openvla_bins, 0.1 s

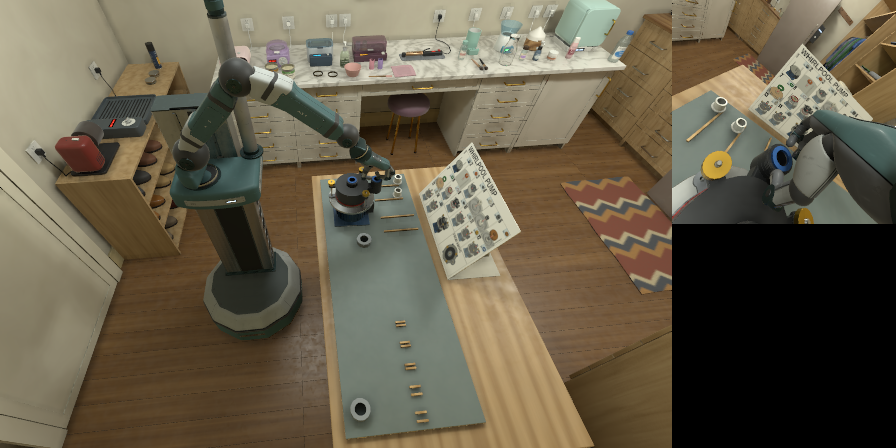R 149 -158 1216, 0 63 78, 100 1 -1, 26, tips 17 19 106, 16 75 107, 6 44 74. Base. Camera 1921, 0 -63 -78

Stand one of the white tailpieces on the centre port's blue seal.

128 125 125 128 128 128 68 128 128 128 128 128 128 128 128 128 128 128 128
